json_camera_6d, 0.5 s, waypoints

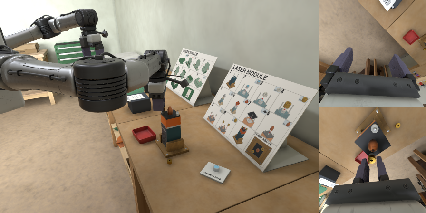R -3 -1 788, 6 91 40, -13 41 -90, 22. L -314 -236 988, 6 91 40, 77 21 -60, 94. Base. Camera 495, -6 -91 -40
{"right": {"position": [-0.003, -0.001, 0.788], "rotation": [0.989, 0.002, -0.147, -0.135, 0.407, -0.903], "gripper": 0.022}, "left": {"position": [-0.314, -0.236, 0.988], "rotation": [0.631, -0.348, 0.694, 0.774, 0.214, -0.596], "gripper": 0.094}, "base": [0.000, 0.000, 0.000]}

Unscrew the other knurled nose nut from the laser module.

{"right": {"position": [0.007, -0.007, 0.798], "rotation": [0.294, 0.371, -0.881, -0.954, 0.171, -0.247], "gripper": 0.022}, "left": {"position": [-0.315, -0.236, 0.988], "rotation": [0.631, -0.347, 0.694, 0.774, 0.214, -0.596], "gripper": 0.094}, "base": [0.000, 0.000, 0.000]}
